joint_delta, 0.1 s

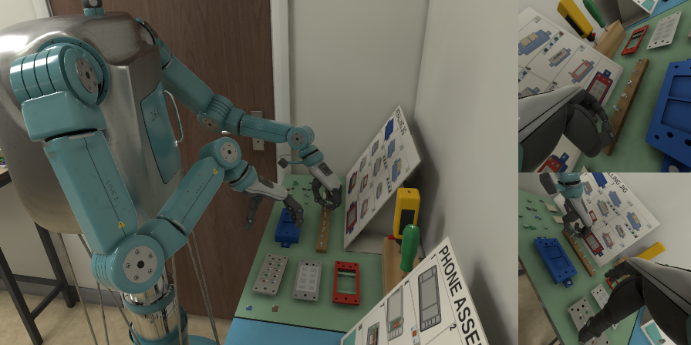R joints 13 21 -49 124 -6 -89 48, 357 -81 118, 0 0 -100, 100 9 0, 96, tips 15 -12 123, 21 106 124, 4 106 125. L joints 36 17 -43 66 47 -49 -22, 527 109 28, 0 0 -100, -71 70 0, 0, tips 18 -37 106, 20 -53 108, 7 -44 70. Torso joints 459. Base. Camera 328 -820 624, 1 89 -45, 100 -4 -6

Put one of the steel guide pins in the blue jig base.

Rt500500500 L489525506578485463542500t500495498i500506497m500500497
